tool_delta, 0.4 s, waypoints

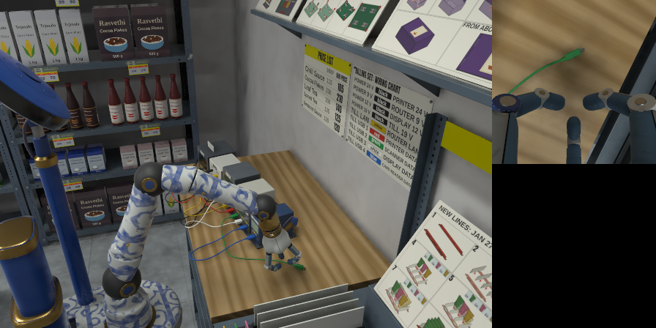R 109 872 972, 27 95 13, 20 8 -98, 26, tips 0 -21 133, 18 10 133, -19 10 133. Base. Camera 1790, -1 46 89, 100 2 0

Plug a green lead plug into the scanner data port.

R520487514519489545499t500500500i500500500m500500500 B500500500
